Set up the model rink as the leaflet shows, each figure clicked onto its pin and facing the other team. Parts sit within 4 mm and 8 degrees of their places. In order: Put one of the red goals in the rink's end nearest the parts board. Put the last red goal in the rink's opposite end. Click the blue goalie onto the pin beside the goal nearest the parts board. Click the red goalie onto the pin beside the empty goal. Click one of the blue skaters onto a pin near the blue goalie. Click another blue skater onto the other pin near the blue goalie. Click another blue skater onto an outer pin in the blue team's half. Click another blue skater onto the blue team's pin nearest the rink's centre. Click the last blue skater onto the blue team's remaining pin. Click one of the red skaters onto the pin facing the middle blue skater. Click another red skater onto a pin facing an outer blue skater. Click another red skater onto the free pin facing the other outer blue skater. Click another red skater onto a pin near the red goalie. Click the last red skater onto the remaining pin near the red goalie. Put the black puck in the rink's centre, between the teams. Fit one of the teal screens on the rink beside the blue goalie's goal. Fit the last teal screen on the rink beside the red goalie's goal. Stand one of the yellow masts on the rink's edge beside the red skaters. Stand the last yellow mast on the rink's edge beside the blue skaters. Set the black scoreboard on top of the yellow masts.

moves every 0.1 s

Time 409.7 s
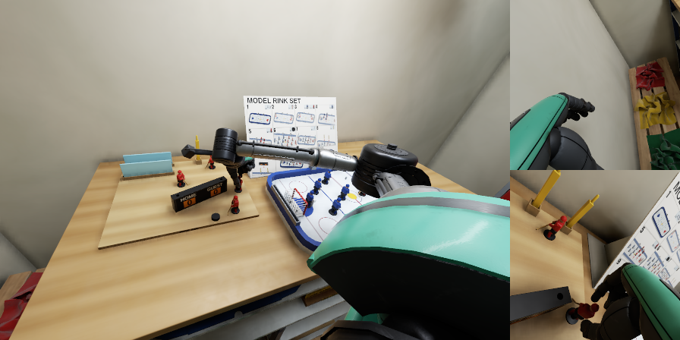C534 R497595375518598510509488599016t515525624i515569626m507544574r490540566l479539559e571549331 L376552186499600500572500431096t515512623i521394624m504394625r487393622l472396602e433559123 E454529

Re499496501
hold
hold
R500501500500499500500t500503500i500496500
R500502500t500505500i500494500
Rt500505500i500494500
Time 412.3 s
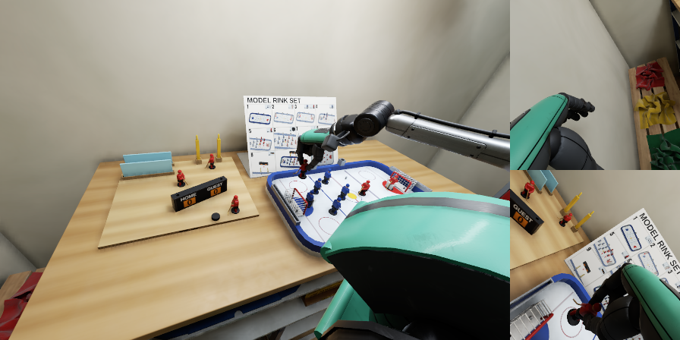C534 R547571368505598520432488572003t515533624i516557625m507545563r490542556l478542551e614525278 L376552186500600500572500431096t515512623i521394624m504394625r487393622l472396602e433559123 E454529

R557499494500473500500t502513496m500500499r499502499e508540471
R558501493499472500500e504539484
R558502492499471500500
R558502492499470500500
R557503492499470500500
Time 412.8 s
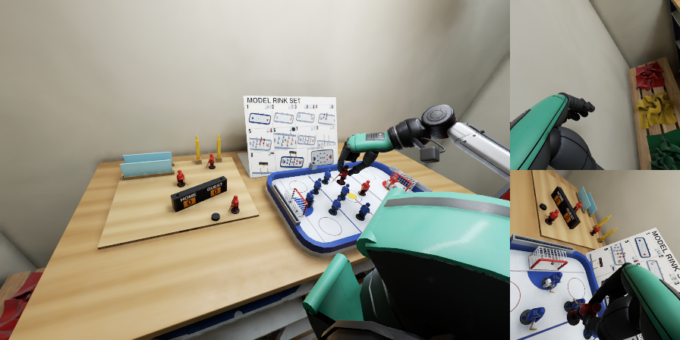C534 R576571365493597521406486531003t515533624i516557625m507545563r490543556l478542551e616542269 L376552186499600500572500431096t515512623i521394624m504394625r487393622l472396602e433559123 E454529

R557505492499471499500
R558508493499472499500
R557511493499472499500
R556514493498472498500
R550519493498474498500
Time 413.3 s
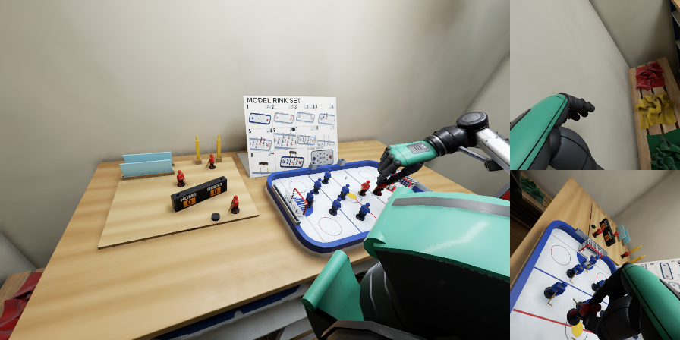C534 R605576361484597517402486484003t515533624i516557625m507545563r490543556l478542551e614543281 L376552186499600500572500431096t515512623i521394624m504394625r487393622l472396602e433559123 E454529

R542524494499478498500
R528525496499485499500
R516522498499491498500
R506514499
R502506500
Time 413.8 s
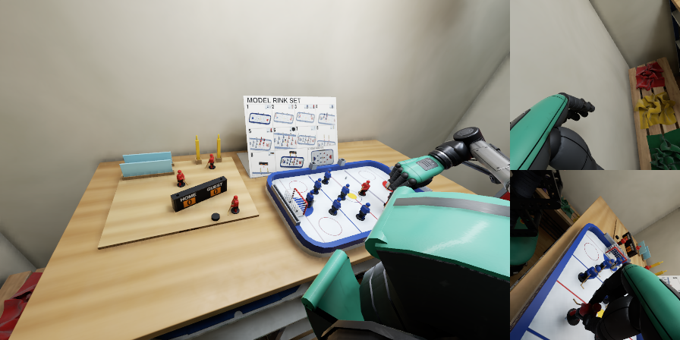C534 R615587360482597514407487466003t515533624i516557625m507545563r490543556l478542551e610543292 L376551186499600500572500431096t515512623i521394624m504394625r487393622l472396602e433559123 E454529

R500501500499500499500
hold
hold
R500501500500499502500
R500502500499499504500
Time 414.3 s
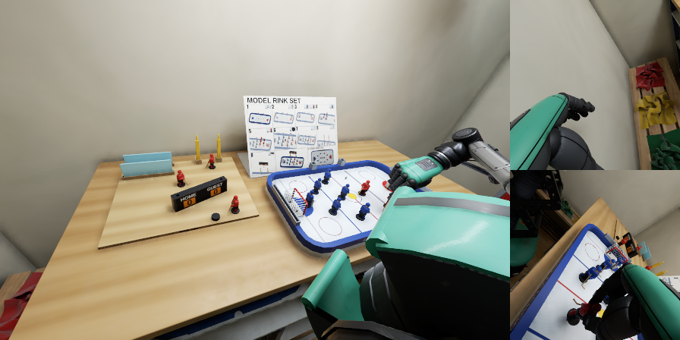C534 R615587360480597513407486466003t515533624i516557625m507545563r490543556l478542551e610543293 L376552186499600500572500431096t515512623i521394624m504394625r487393622l472396602e433559123 E454529

R500504501
R499505501
R499507500500500501500
R500507499
R501505500
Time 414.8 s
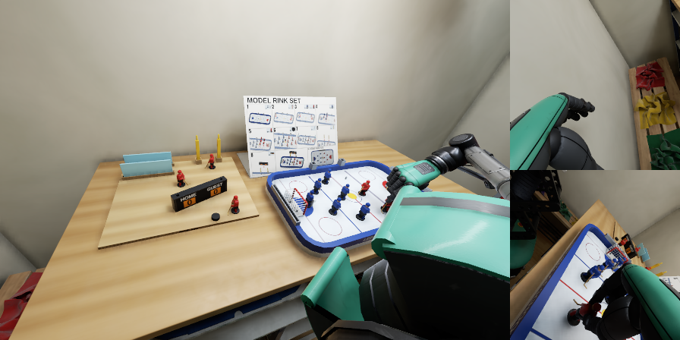C534 R615590360478597512408483466003t515533624i516557625m507545563r490543556l478542551e609544294 L376552186499600500572500431096t515512623i521394624m504394625r487393622l472396602e433559123 E454529

R500502500
hold
hold
R500502500
R500506500
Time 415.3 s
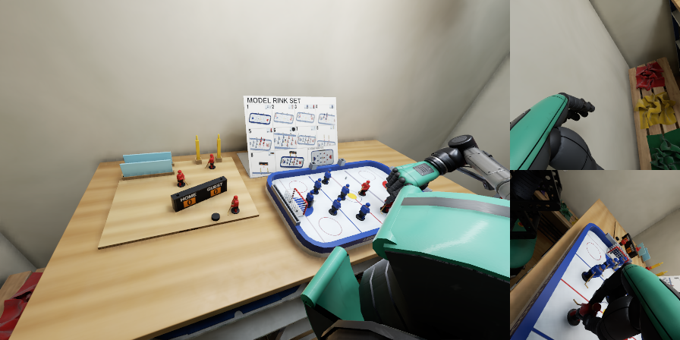C534 R615591360478597512408483466003t515533624i516557625m507545563r490543556l478542551e609544294 L376552186499600500572500431096t515512623i521394624m504394625r487393622l472396602e433559123 E454529

R500510500
R501511500
R501509500
R501507500
R500501501
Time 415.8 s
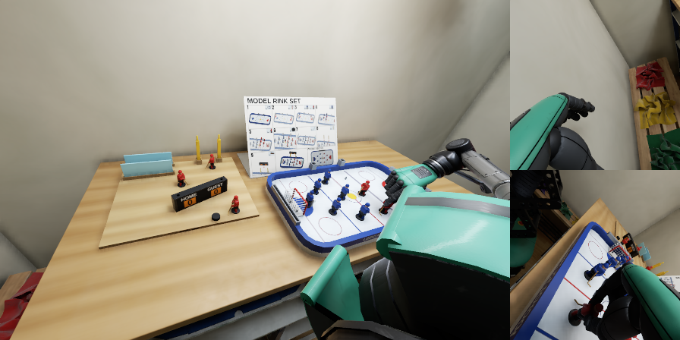C534 R615593360477597512408483466003t514533624i516557625m507545563r490543556l478542551e609545296 L376552187500600500572500431096t515512623i521394624m504394625r487393622l472396602e433559123 E454529

R500497501
R500496500
hold
hold
R500498500t502510497i501491497
R500499500t501504499i501497499
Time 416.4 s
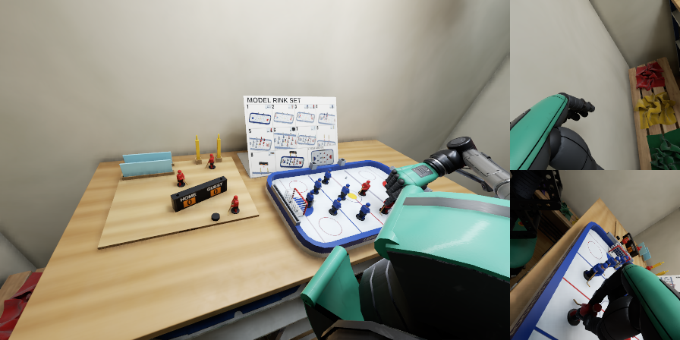C534 R615592360478597512408483466003t515533624i516558625m507545563r490543556l478542551e609545294 L376551186499600500572500431096t515512623i521394624m504394625r487393622l472396602e433559123 E454529

Rt500499500i500501500
Rt500499500i500501500
Rt500498500i499502500
R500498500t500498500i499502500
R500489500t500494500i499506500m500500502r500499501l500499501
R498478500t500491500i499511500
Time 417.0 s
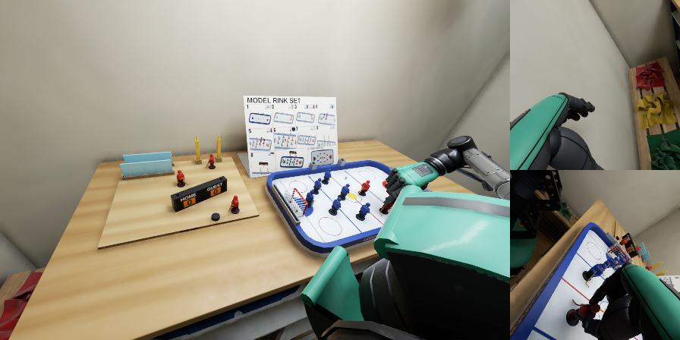C534 R615591360478597512408483466009t515529624i515562626m507545563r490543556l478542551e609544295 L376552186499600500572500431096t515512623i521394624m504394625r487393622l472396602e433559123 E454529

R490468501500498499500m500499507r500498506l501498505e503484495
R479463502501496499500t500496500i500506500m500497506r500499504l501499504e504480492
R464469504501494499500m499499507r500499507e504485492
R452479505502492500500m499500505r500499505l501498503 Le498503502
R445489506502491500500l501499503
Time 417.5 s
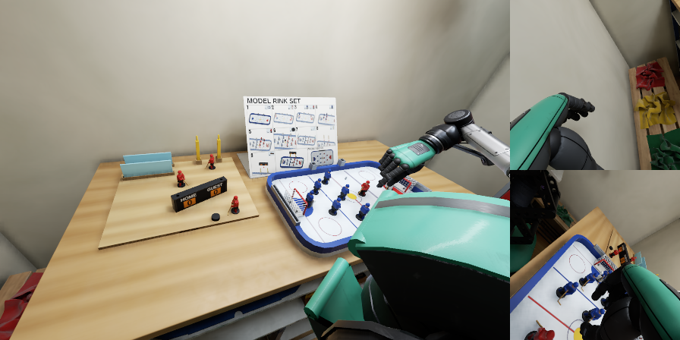C534 R602576362479597512410485458020t514522624i515571626m506543572r490541564l479539556e611538291 L376552187499600500572500431096t515512623i521394624m504394625r487393622l472396602e433560123 E454529

R443497506502490500500r500500502
R443500506502490500500m500500501r500500501
R443501506502490501500l500500501
R443500506502490501500l500500501
R443500506502491500500
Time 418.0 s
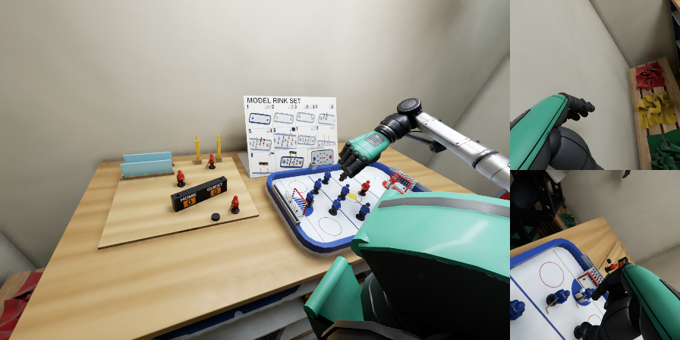C534 R573575364477597511419487443020t514522624i515572626m506543574r490540566l479539559e609539295 L376552186499600500572500431096t515512623i521394624m504394625r487393622l472396602e433560123 E454529

R443500506502491500500
R443500506502490500500
R443500506503490501500
R444500506503490501500
R444500506502491501500
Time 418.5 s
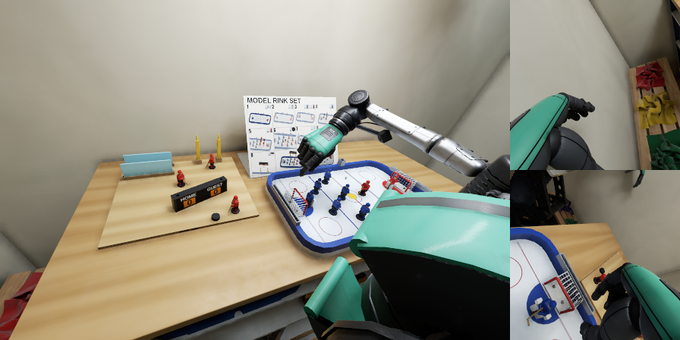C534 R544575367476596511430490429020t514522624i515572626m506543574r490540566l479539559e603538307 L376552186499600500572500431096t515512623i521394624m504394625r487393622l472396602e433560123 E454529

R444500506502491501500
R444500506503490501500
R444500506503490500500
R443501506502490500500
R444501506502491501500
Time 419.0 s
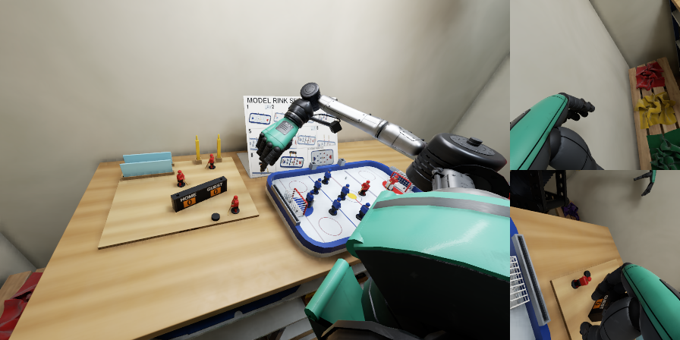C534 R515575369474596510443493418020t514522624i515572626m506543574r490540566l479539559e588537322 L376552186499600500572500431096t515512623i521394624m504394625r487393622l472396602e433560123 E454529

R444502506502491501500
R444502506503491501500
R444503505503490501500e453497524
R444503505503490501500e451496520
R444504506502490501500
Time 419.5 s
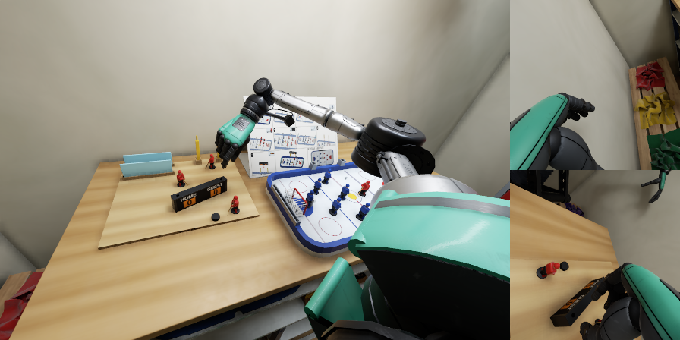C534 R486576372471595509458496409020t514522624i515572626m506543574r490540566l479539559e565537334 L376552187499600500572500431096t515512623i521394624m504394625r487393622l472396602e433560123 E454529

R444506506502491501500
R444508506502491502500
R446510505503491502500
R451514505503492501500
R457516505502493501500
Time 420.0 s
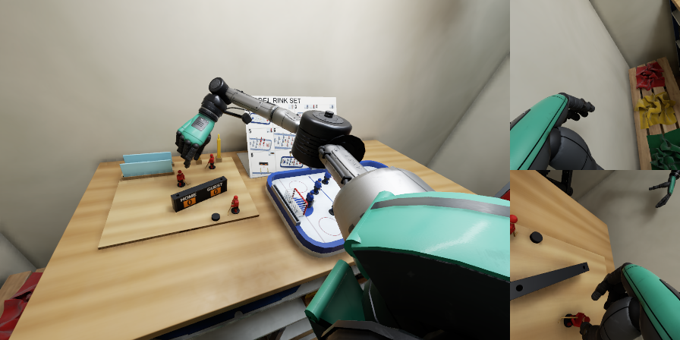C534 R458581374468594507473498404020t514522624i515572626m506543574r490540566l479539559e534538338 L376552186499600500572500431096t515512623i521394624m504394625r487393622l472396602e433560123 E454529

R470518503502495501500
R483517501501497500500
R494510501501499500500
R499504501
hold
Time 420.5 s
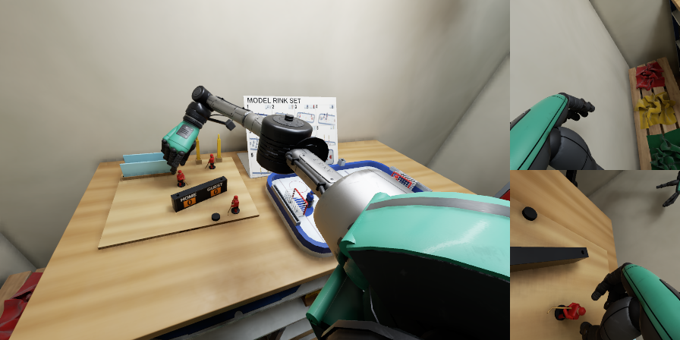C534 R449587375467594506478499402020t514522624i515572626m506543574r490540566l479539559e519540334 L376552186499600500572500431096t515512623i521394624m504394625r487393622l472396602e433560123 E454529

hold
R500509500500499500500
R500518501
R500521500500499500500
R500515500
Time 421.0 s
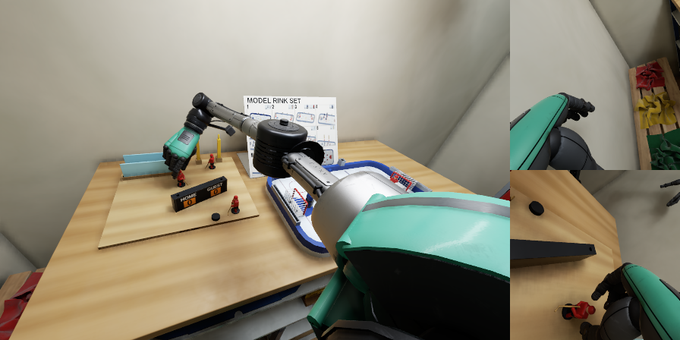C534 R449593375467594506480499402020t514522624i515572626m506543574r490540566l479539559e517543333 L376552186499600500572500431096t515512623i521394624m504394625r487393622l472396602e433560123 E454529

R500508500
hold
hold
hold
R500501500t501505500i500494500
hold
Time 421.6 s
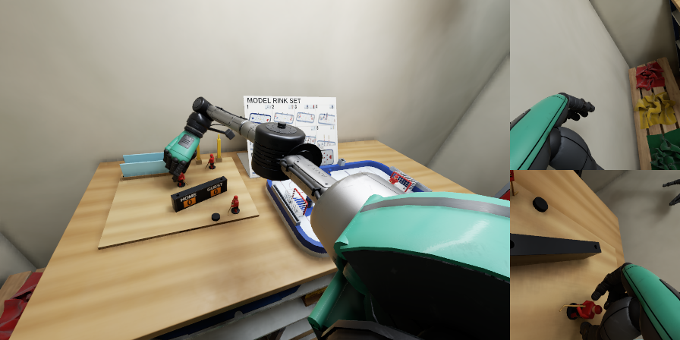C534 R449595376467594506480499402019t515523624i515571626m506543574r490540566l479539559e516544333 L376552186499600500572500431096t515512623i521394624m504394625r487393622l472396602e433560123 E454529

R500501500i500494500
Rt500504500i500494500
Rt500504500i500494500
Rt500504500i501493500
Rt500502500i500496499
